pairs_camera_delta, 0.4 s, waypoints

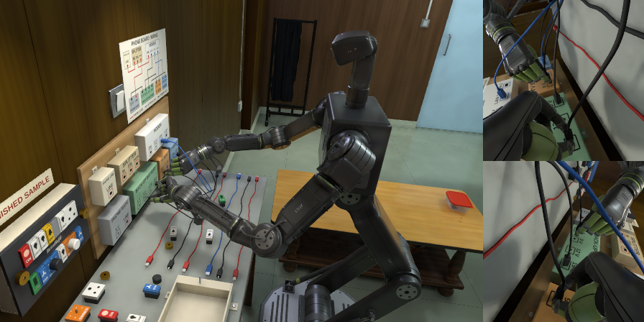R -295 42 1411, -93 24 28, -15 44 -88, 2, tips 16 35 125, 16 60 126, 7 45 62, -11 43 56, -22 41 51. L -312 131 1253, -90 27 34, -19 47 -86, 3, tips 14 -33 124, 16 -58 126, 7 -45 65, -10 -42 57, -22 -41 52. Base. Camera 794, 5 -88 -46

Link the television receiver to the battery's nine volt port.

R: position x=+0 y=+0 z=+1 grip=-2 thumb thumb_x=+0 thumb_y=+8 thumb_z=-2 index index_x=+1 index_y=-8 index_z=-2 middle middle_x=+0 middle_y=-1 middle_z=+2 ring ring_x=+0 ring_y=+0 ring_z=+1 little little_x=+0 little_y=+0 little_z=+1 | L: position x=-4 y=+0 z=+1 rotation rx=+0.2 ry=+0.7 rz=-4.1 grip=-3 thumb thumb_x=+1 thumb_y=-7 thumb_z=-2 index index_x=+1 index_y=+7 index_z=-2 middle middle_x=+0 middle_y=+0 middle_z=+0 ring ring_x=+0 ring_y=+0 ring_z=+0 little little_x=+0 little_y=+0 little_z=+0
